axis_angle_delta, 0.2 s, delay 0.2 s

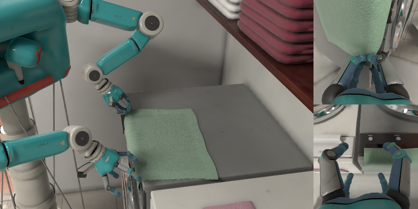R 501 32 871, 45 43 -78, -11 89 44, 102, tips 0 -58 123, 57 0 123, 0 57 123, -58 0 123. L 267 324 880, 42 41 -81, 8 -90 -42, 3, tips 0 7 123, 3 0 123, 0 -9 125, -12 0 126. Camera 1036 -570 1619, -49 70 -52, 82 58 0

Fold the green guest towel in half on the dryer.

right position: -1.4 -1.4 0.1; rotation: 0.70 -0.71 0.00 5.5; gripper: 10.3; thumb: 0.0 0.0 0.0; index: 0.1 0.0 0.0; middle: 0.0 0.1 0.0; ring: 0.0 0.0 -0.1
left position: 0.0 0.0 0.0; gripper: 0.0; thumb: 0.0 -1.1 -0.7; index: -1.7 0.0 -1.1; middle: 0.0 2.2 -1.4; ring: 2.6 0.0 -1.5
